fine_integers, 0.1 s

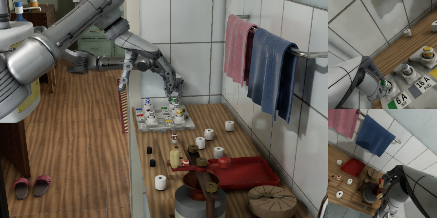R 536 -289 1169, 0 0 -100, 100 0 0, 104, tips 9 -10 133, 25 112 135, 7 113 135, -11 113 131. L 597 548 848, 0 0 -100, -99 -11 0, 8, tips 16 -32 134, 17 -64 135, 7 -49 68, -11 -47 60. Base. Camera 625 -1321 1492, -4 94 -35, 100 4 0
53611,-28872,116854,-22199,-22207,19,10370,876,-995,13308,2489,11223,13492,653,11267,13535,-1137,11306,13135,59748,54760,84839,23436,-20914,-55,827,1555,-3204,13368,1712,-6437,13528,735,-4866,6785,-1078,-4703,6023,0,0,0

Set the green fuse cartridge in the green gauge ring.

53622,-28832,116855,-22194,-22203,18,10370,876,-993,13308,2491,11222,13493,654,11266,13535,-1140,11305,13136,59763,54792,84923,23431,-20906,-62,909,1559,-3128,13367,1693,-6446,13563,730,-4865,6772,-1077,-4709,6022,1,-7,-1
